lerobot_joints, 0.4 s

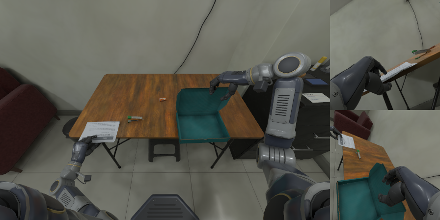R joints 40 57 -24 95 67 -104 -25, 514 -231 289, 12 13 -98, 66 73 18, 36, tips 15 21 124, 21 72 126, 4 72 125, -12 73 121, -27 74 109. L joints 66 1 -4 70 102 -73 -106, 441 399 7, 83 -19 -52, -53 -1 -85, 16, tips 15 -25 125, 15 -68 125, 6 -43 74, -10 -40 66, -21 -39 59. Torso joints 529. Base. Head 0 48. Camera 112 0 638, 67 0 -74, 0 -100 0
{"right_j1.pos": 40.1, "right_j2.pos": 57.3, "right_j3.pos": -24.1, "right_j4.pos": 94.5, "right_j5.pos": 67.4, "right_j6.pos": -103.7, "right_j7.pos": -25.2, "right_grip.pos": 38, "right_thumb_x.pos": 15.0, "right_thumb_y.pos": 20.8, "right_thumb_z.pos": 124.3, "right_index_x.pos": 21.4, "right_index_y.pos": 72.0, "right_index_z.pos": 125.6, "right_middle_x.pos": 3.9, "right_middle_y.pos": 72.2, "right_middle_z.pos": 125.3, "right_ring_x.pos": -12.3, "right_ring_y.pos": 72.7, "right_ring_z.pos": 121.4, "right_little_x.pos": -27.1, "right_little_y.pos": 74.3, "right_little_z.pos": 109.1, "left_j1.pos": 65.8, "left_j2.pos": 0.9, "left_j3.pos": -4.0, "left_j4.pos": 69.8, "left_j5.pos": 102.0, "left_j6.pos": -73.4, "left_j7.pos": -105.6, "left_grip.pos": 16, "left_thumb_x.pos": 15.2, "left_thumb_y.pos": -24.9, "left_thumb_z.pos": 124.6, "left_index_x.pos": 15.3, "left_index_y.pos": -67.7, "left_index_z.pos": 125.5, "left_middle_x.pos": 6.4, "left_middle_y.pos": -43.1, "left_middle_z.pos": 74.3, "left_ring_x.pos": -10.0, "left_ring_y.pos": -40.1, "left_ring_z.pos": 66.4, "left_little_x.pos": -21.1, "left_little_y.pos": -38.6, "left_little_z.pos": 59.4, "t1.pos": 528.6, "forward.pos": 0.0, "left.pos": 0.0, "turn_left.pos": 0.0, "pan.pos": 0.0, "tilt.pos": 48.0}

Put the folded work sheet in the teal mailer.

{"right_j1.pos": 40.1, "right_j2.pos": 57.3, "right_j3.pos": -24.1, "right_j4.pos": 94.6, "right_j5.pos": 67.4, "right_j6.pos": -103.7, "right_j7.pos": -25.2, "right_grip.pos": 38, "right_thumb_x.pos": 15.0, "right_thumb_y.pos": 21.3, "right_thumb_z.pos": 124.3, "right_index_x.pos": 21.4, "right_index_y.pos": 71.3, "right_index_z.pos": 125.1, "right_middle_x.pos": 3.9, "right_middle_y.pos": 72.4, "right_middle_z.pos": 125.3, "right_ring_x.pos": -12.2, "right_ring_y.pos": 72.7, "right_ring_z.pos": 121.4, "right_little_x.pos": -27.2, "right_little_y.pos": 74.5, "right_little_z.pos": 109.1, "left_j1.pos": 65.8, "left_j2.pos": 0.9, "left_j3.pos": -4.0, "left_j4.pos": 69.8, "left_j5.pos": 102.0, "left_j6.pos": -73.4, "left_j7.pos": -105.6, "left_grip.pos": 5, "left_thumb_x.pos": 15.2, "left_thumb_y.pos": -32.7, "left_thumb_z.pos": 124.6, "left_index_x.pos": 15.8, "left_index_y.pos": -59.8, "left_index_z.pos": 125.6, "left_middle_x.pos": 6.4, "left_middle_y.pos": -43.1, "left_middle_z.pos": 74.4, "left_ring_x.pos": -10.2, "left_ring_y.pos": -40.3, "left_ring_z.pos": 65.9, "left_little_x.pos": -20.8, "left_little_y.pos": -38.6, "left_little_z.pos": 59.3, "t1.pos": 528.6, "forward.pos": 0.0, "left.pos": 0.0, "turn_left.pos": 0.0, "pan.pos": -0.1, "tilt.pos": 48.1}
